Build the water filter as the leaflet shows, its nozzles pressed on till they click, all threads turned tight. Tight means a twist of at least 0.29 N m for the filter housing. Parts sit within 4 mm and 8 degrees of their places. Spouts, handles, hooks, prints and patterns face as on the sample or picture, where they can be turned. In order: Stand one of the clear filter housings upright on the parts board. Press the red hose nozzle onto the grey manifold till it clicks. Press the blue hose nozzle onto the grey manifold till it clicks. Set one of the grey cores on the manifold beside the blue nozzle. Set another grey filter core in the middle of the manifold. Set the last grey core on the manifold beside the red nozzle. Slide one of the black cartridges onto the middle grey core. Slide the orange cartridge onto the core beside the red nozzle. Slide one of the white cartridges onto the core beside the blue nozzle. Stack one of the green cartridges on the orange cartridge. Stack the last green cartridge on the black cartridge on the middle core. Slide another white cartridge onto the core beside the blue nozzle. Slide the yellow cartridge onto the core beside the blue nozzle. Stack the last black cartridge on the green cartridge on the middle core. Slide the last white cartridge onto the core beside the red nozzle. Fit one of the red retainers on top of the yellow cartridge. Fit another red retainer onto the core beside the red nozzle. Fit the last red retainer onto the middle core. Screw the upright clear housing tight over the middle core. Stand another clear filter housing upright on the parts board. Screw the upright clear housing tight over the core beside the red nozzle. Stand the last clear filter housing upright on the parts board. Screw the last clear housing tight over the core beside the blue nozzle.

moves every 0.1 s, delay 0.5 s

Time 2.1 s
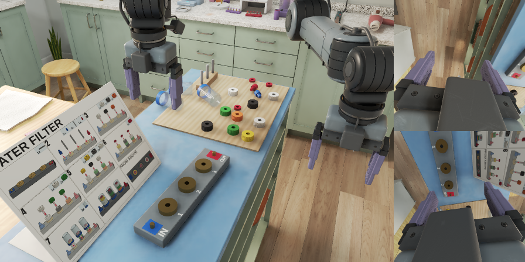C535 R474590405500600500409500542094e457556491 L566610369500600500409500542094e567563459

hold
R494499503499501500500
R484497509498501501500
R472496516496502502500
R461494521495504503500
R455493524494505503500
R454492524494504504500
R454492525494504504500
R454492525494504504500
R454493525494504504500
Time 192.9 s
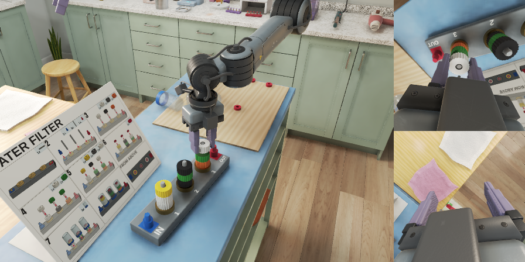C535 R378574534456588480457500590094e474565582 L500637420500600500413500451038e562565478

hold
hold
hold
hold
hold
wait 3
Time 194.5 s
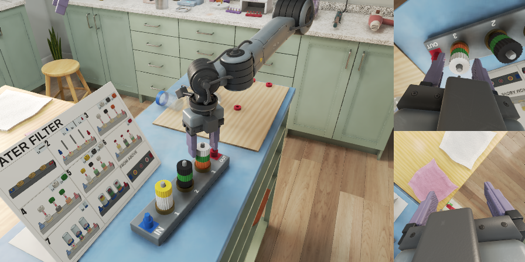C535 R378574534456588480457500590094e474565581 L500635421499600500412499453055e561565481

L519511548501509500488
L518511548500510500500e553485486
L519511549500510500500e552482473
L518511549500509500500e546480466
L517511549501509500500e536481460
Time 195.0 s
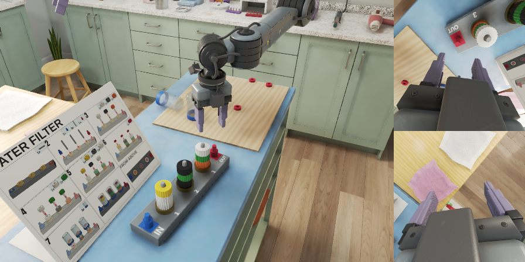C535 R378574534456588480457500590094e474565581 L508630441500600500405499467055e575562496

L518510549501509500500
L518510548500509500500
L519511549500509500500
L519511549501509500500
L519511549501509500500
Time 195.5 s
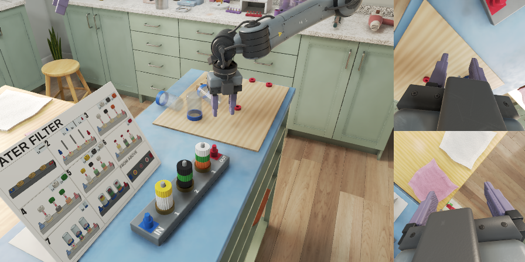C535 R378574534456588480457500590094e474565581 L518636468500600500401500485043e601552481

L518511547501509500500
L514512534500508500500
L509514521500505500500
L504510509
hold
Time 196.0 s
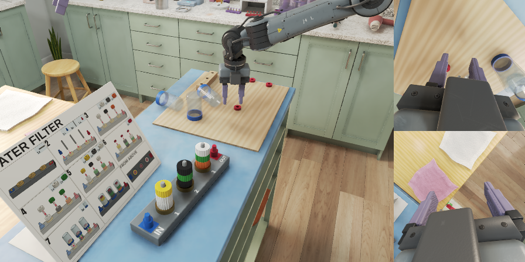C535 R378574534456588480457500590094e474565582 L528642495501600500400501502043e601548460

L500501501
hold
L500500500
hold
hold
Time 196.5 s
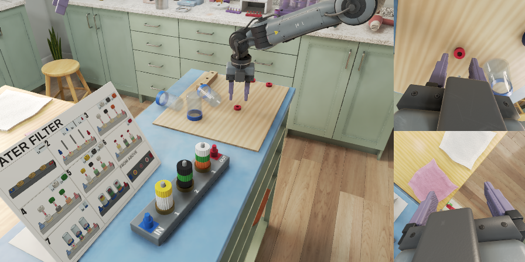C535 R378574534456588480457500590094e474565581 L533647508500600500401500511043e596551458

hold
L500511500500501501500e495503500
L500521500e493505503
L499523500e493506506
L499519501
L500511500
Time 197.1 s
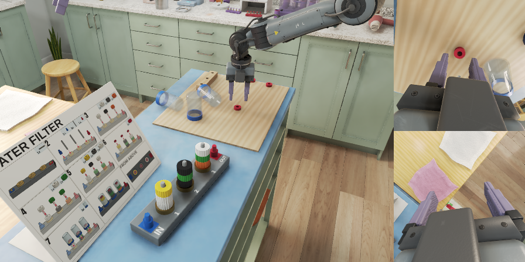C535 R378574534456588480457500590094e474565581 L533648508500600500401500511043e596551458

L500503499
hold
L500500500500500500474
hold
hold
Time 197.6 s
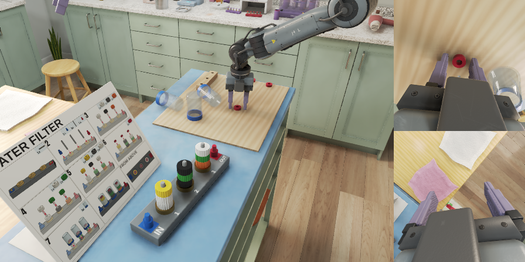C535 R378574534456588480457500590094e474565581 L533657508500600500401500512043e593553460

hold
hold
hold
hold
hold
L498489497
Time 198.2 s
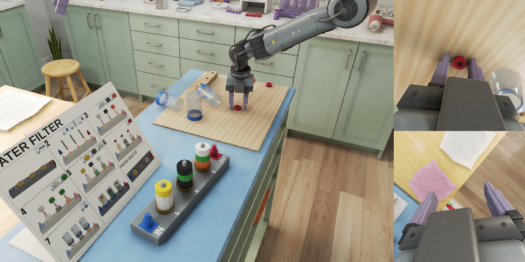C535 R378574534456588480457500590094e474565581 L533658508500600500401500512026e593553460

L496478491
L490477476
L483481463
L478484455e510495502
L478486453e506499508
L478486453e502503515
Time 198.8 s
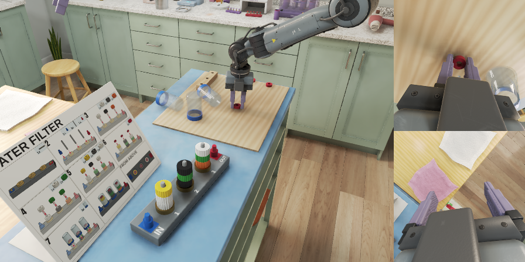C535 R378574534456588480457500590094e474565581 L532654507499600500401499512026e594553460

L479486453e497508520
L478486453e489512523
L478486452e481516524
L479487453
L479487452
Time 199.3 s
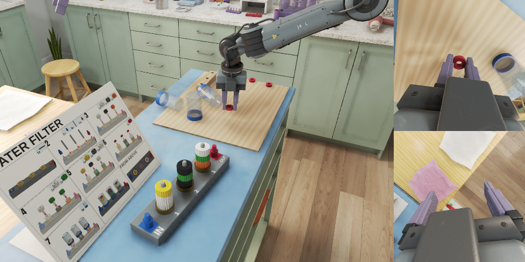C535 R378574534456588480457500590094e474565581 L521644483499600500401499512026e599550462

L478486452
L478485452e447517518
L478486453e442514521
L478486454e442509516
L478486454e449504504
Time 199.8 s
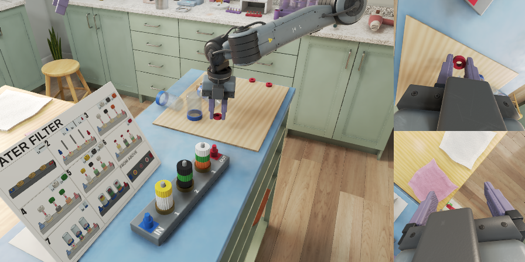C535 R378574534456588480457500590094e474565581 L509636457499600500401499512026e587559474

L478485452e458501491
L479485452
L479485452
L478485451
L478485452
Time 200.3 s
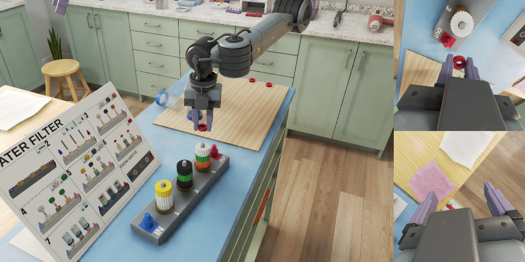C535 R378574534456588480457500590094e474565581 L498629431499600501401499512026e557565482

L478485453
L479488454
L479502457
L482516463
L491524477
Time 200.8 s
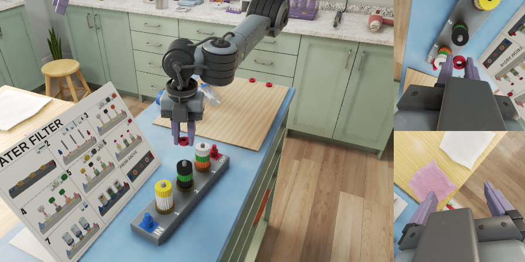C535 R378574534456588480457500590094e474565581 L486621405500600501401500512026e540561465

L497525492
L500518500
hold
L500501500
L500501501
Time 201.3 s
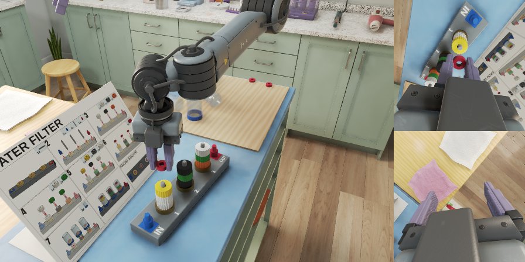C535 R378574534456588480457500590094e474565581 L476624384500600500401500512026e536551441

hold
hold
hold
L500502500
L501504500
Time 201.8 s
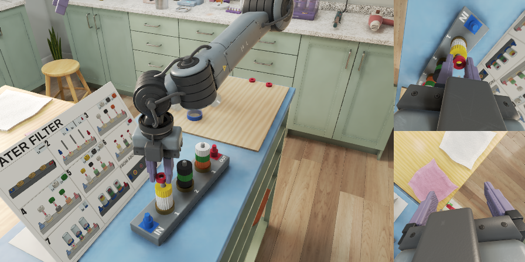C535 R378574534456588480457500590094e474565581 L476629384500600500401500512026e537550440

L501504499
L500505500
L500506500
L500506500
hold
L500502500
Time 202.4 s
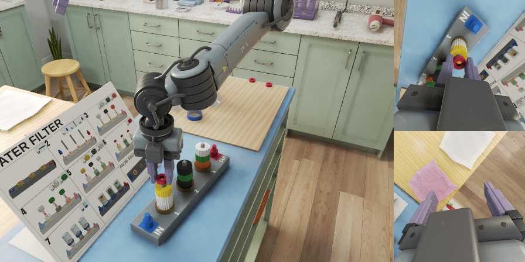C535 R378574534456588480457500590094e474565581 L477630384500600500401500512026e537550440

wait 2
L501507502
L502512503
L504515504501500499500
L505516505
L505514506
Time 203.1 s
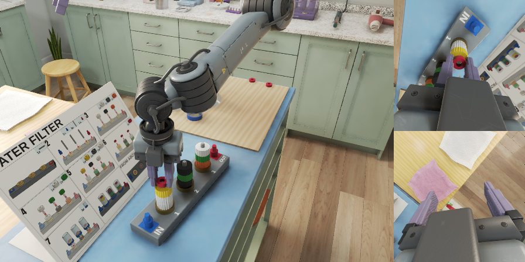C535 R378574534456588480457500590094e474565581 L476632384500600500401500512026e537550439

hold
hold
L503508504e501499497
L501502502500500500517e501499497
L501501502
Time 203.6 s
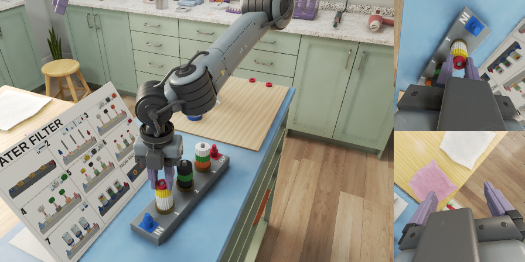C535 R378574534456588480457500590094e474565581 L476633384500600500401500512026e536549439

hold
hold
L500499500
hold
hold
hold
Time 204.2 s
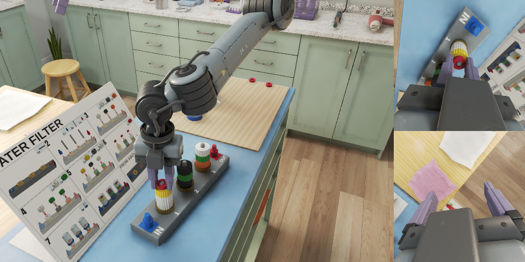C535 R378574534456588480457500590094e474565581 L477634384500600500401500512035e537549438

L500488502500504500500
L502477506500508500500
L508475520500512500500
L515479536500515500500
L521491546500517500500
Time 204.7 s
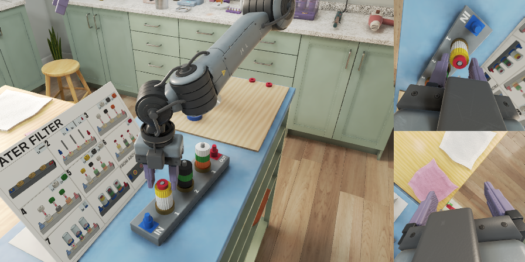C535 R378574534456588480457500590094e474565581 L477634384500600500401500512043e537549438

L523502549500517499500e512522552
L523508550500517499500e514519557
L522509552501517499500e519515557
L523508551501517499500e523510552
L522507551500517500500e529506545
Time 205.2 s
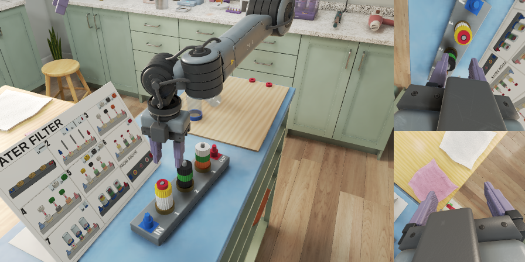C535 R378574534456588480457500590094e474565581 L482623398499600500406499535043e541558452

L522507550500517500500e533503537
L522507551500517500500e537499530
L521507550500517500500e543496522
L522508549500517499500e548493511
L521507549500516500500e551489497
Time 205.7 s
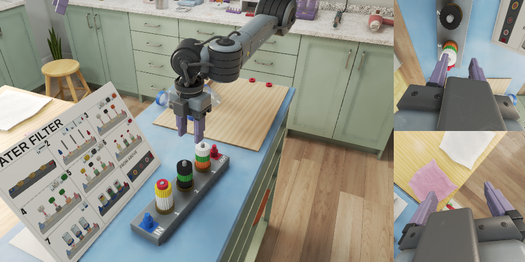C535 R378574534456588480457500590094e474565581 L494627426500600500422500563043e553565481

L521507550501517500500e553486482
L521507550501517500500e550483469
L521507550501517500500
L521508550501517500500
L521508550500516500500
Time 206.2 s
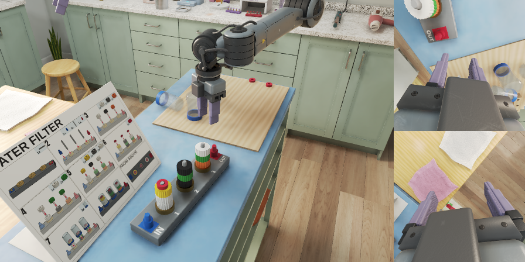C535 R378574534456588480457500590094e474565581 L506630453500600499447501584043e578562489

L521507548500516501500
L521507547501516501500
L521507547501516500500e488495469
L521507548500516500500e483501480
L522507551500517500500e474506484
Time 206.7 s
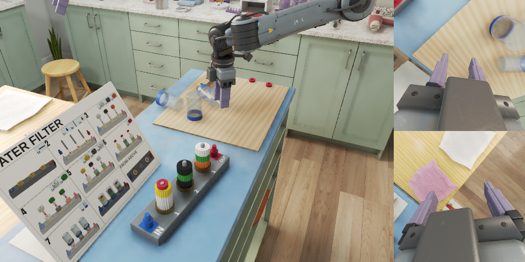C535 R378574534456588480457500590094e474565581 L518634481500600500476501597043e598552466

L523507551500517500500e464511488
L522507550500517500500e458514496
L523507550500517500500e458516506
L523507551500517500500e462517515
L523507551501517499500e467516524
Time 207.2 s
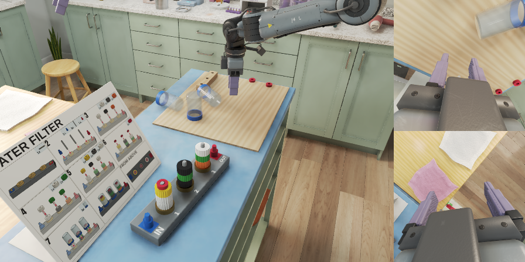C535 R378574534456588480457500590094e474565582 L530637508500600500507500600043e590550449

L523506551501517499500e473515531
L523506551500517499500
L524506552500517499500
L521506549500517500500
L516509537501513500500
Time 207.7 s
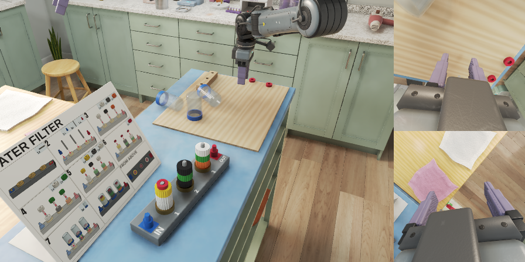C535 R378574534456588480457500591094e474565582 L540641533499600499536501593043e571557451

L510512523501509499500
L505510509500505499500
L501504503
L500501500
L501501500
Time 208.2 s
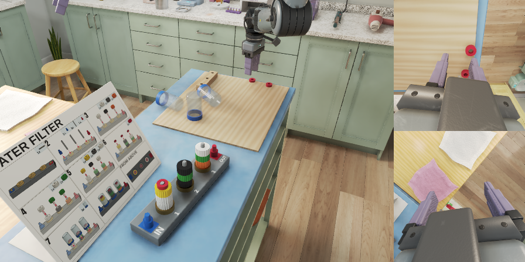C535 R378574534456588480457499591094e474565582 L553646561499600500564501576043e559565475

hold
L500500500
hold
hold
L500510500
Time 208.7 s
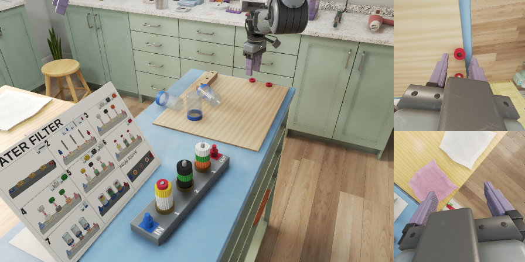C535 R378574534456588480457500590094e474565581 L554648564500600500568500574043e559565478

L500519499
L500521500
L500517500500500501500
L500510500
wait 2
L500500500501500500474
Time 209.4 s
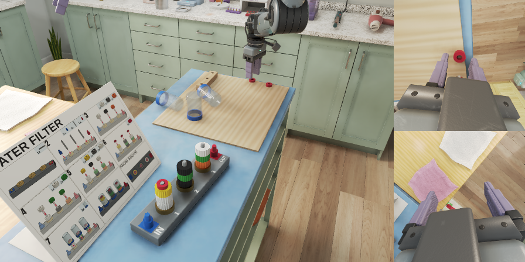C535 R378574534456588480457500590094e474565581 L554653564500600500568500574043e560565480

hold
hold
hold
hold
hold
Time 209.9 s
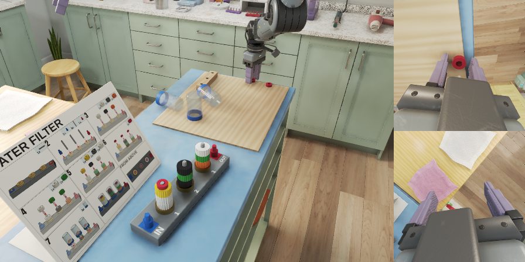C535 R378574534456588480457500590094e474565581 L554657564499600500568501574043e559565481

hold
hold
L499489496500497500500
L497480490500493500500
L491480475499489500500
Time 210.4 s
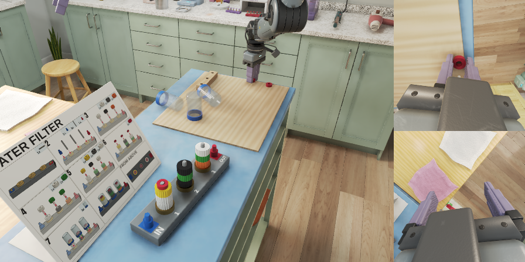C535 R378574534456588480457500590094e474565581 L554657564499600500568500574026e559565481

L485485461499486500500
L481488452500485500500
L482490451500485500500
L482492452500485500500
L482492452500486500500
L482492451500486501500
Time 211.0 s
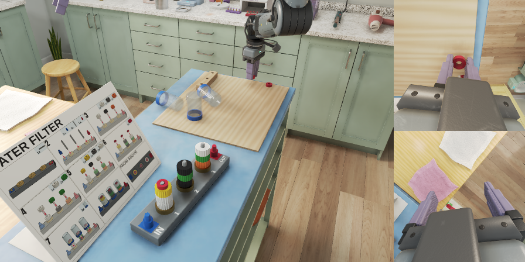C535 R378574534456588480457500590094e474565581 L550649554500600500556500583026e562564469

L482492452500485501500
L481491453500485500500
L481491452500485500500e534483491
L481492451500485500500e532485497
L480492451499485501500e532488506
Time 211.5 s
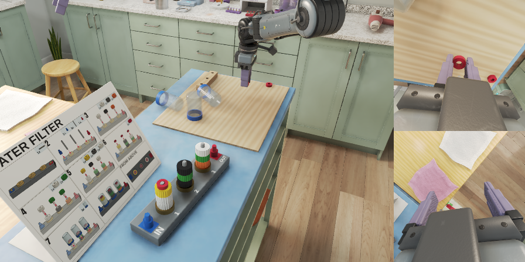C535 R378574534456588480457500590094e474565581 L540644527500600500531500595026e574556449

L482491452499485500500e529492515
L481491451500486500500e522497520
L479491449500486500500e515503525
L481492449499485500500e507509530
L482492450499485500500e497514531
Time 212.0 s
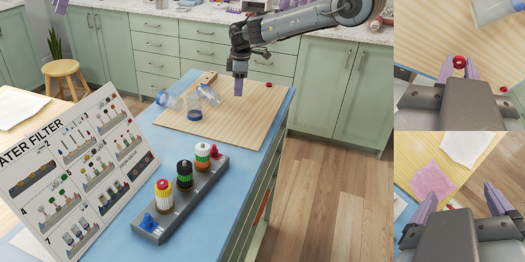C535 R378574534456588480457500590094e474565581 L530639500499600500502500600026e593548447

L482491449499485500500e486518530
L481490449499485500500e476520528
L482491452500486499500e468521522
L485493460500488499500e467517513
L488494467500490500500
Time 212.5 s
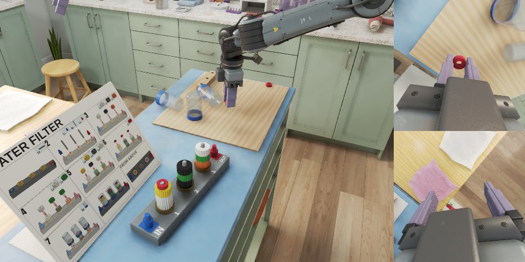C535 R378574534456588480457500590094e474565581 L521635477499600500478499597026e600548458

L487495471499491500500e480503476
L485494466499490500500e486487433
L485492455500488500500e486478421
L485491450501486500500e482478438
L483491453501485500500e479481455
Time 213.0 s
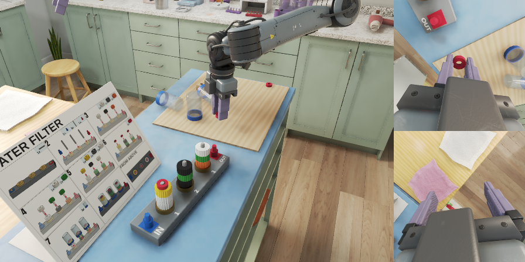C535 R378574534456588480457500590094e474565581 L512630451499600500452499588026e585559471

L485496461500487500500e482485470
L490504474500491500500e489489481
L495507487500495500500e496492488
L498504496e500495492
L500502499e501496494
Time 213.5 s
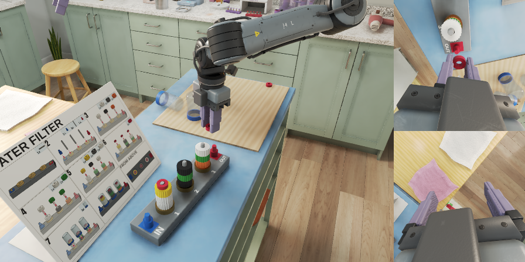C535 R378574534456588480457500590094e474565582 L504627430499600500435500576026e578552443

Le502496495
hold
hold
L498502501
L498504501
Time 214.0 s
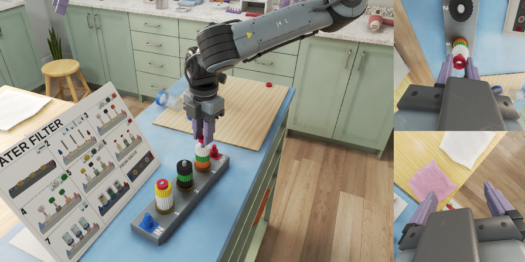C535 R378574534456588480457500590094e474565581 L500628420499600500426500567026e572546432

L498505500
L499505500
L500505500
L501506500
hold
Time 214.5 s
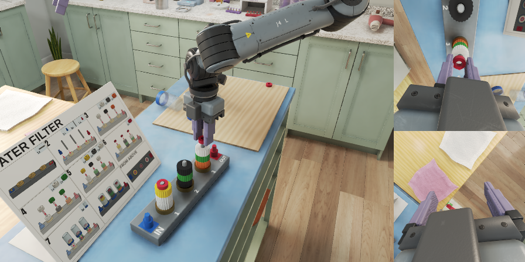C535 R378574534456588480457500590094e474565581 L500629420499600500426500567026e572546432

hold
L501506501
L501510502
L502513503
L503513503500500499500
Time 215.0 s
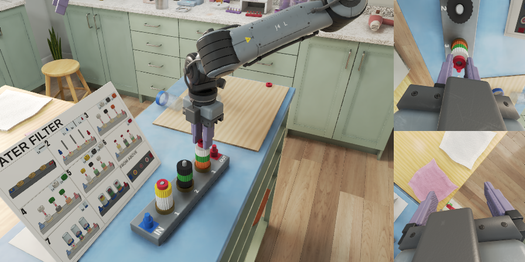C535 R378574534456588480457500590094e474565581 L500631420499600500426500567026e572546432

L503512504
hold
hold
L502506502
L501501501500500500517
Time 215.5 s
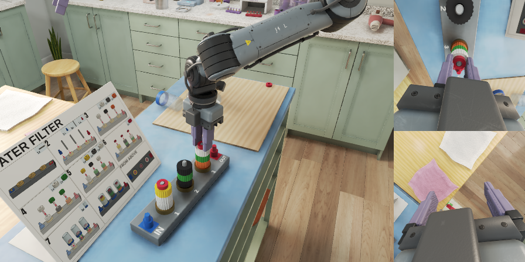C535 R378574534456588480457500590094e474565581 L500633420499600499426500567026e572547433

L501500501
hold
hold
hold
hold
hold
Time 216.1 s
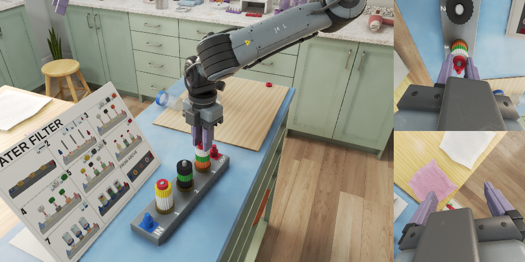C535 R378574534456588480457500591094e474565581 L500633420499600499426500567026e572547433

hold
L502490504500499500500
L506482511500497500500e508494495
L514488526500495500500e517495500
L522499541500494500500
L526505550501494500500
L526506549501494500500
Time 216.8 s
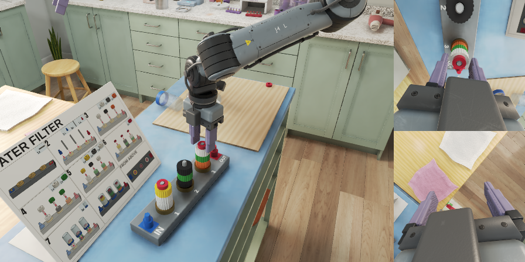C535 R378574534456588480457500590094e474565581 L500633421499600499426500567043e572546433

L525506547500494500500
L525507548500494500500
L526507548500494500500
L526507548500494500500
L525506548500494500500
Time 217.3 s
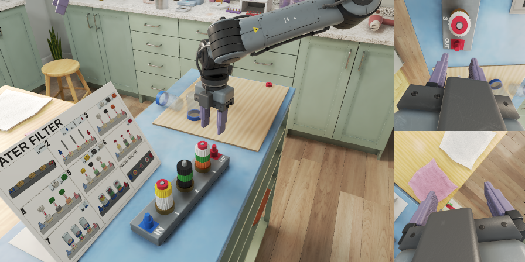C535 R378574534456588480457500590094e474565581 L510630440499600500420500560043e585546438

L525506548501494500500e520490505
L525507547501494500500e515488498
L525506547500493501500e509490494
L525506548500493500500e502494491
L525506548500493500500e493500492
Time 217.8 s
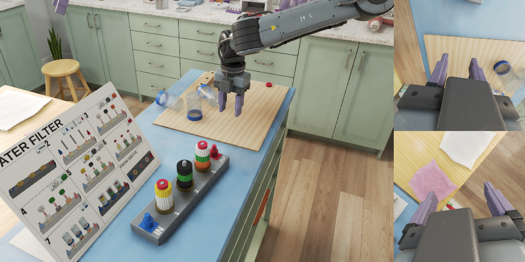C535 R378574534456588480457500590094e474565581 L524633466500600499413500550043e599544447

L525506547500493501500e486507495
L526507548500494501500e481514500
L526507548500494500500e478519508
L526506548500493500500e478521516
L527506548500493500500e481522524
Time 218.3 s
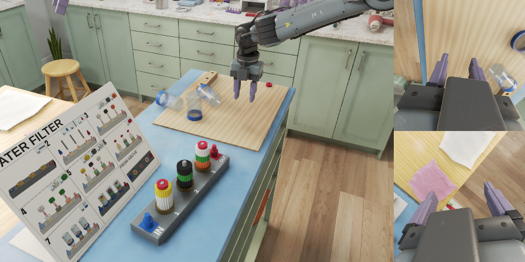C535 R378574534456588480457500590094e474565581 L538637493500600500408500539043e602541445

L527506548500494500500e485521531
L526506549500494500500e489519536
L525506549500493500500e493515540
L525506548500493500500e498511542
L524506545500494500500e502507542
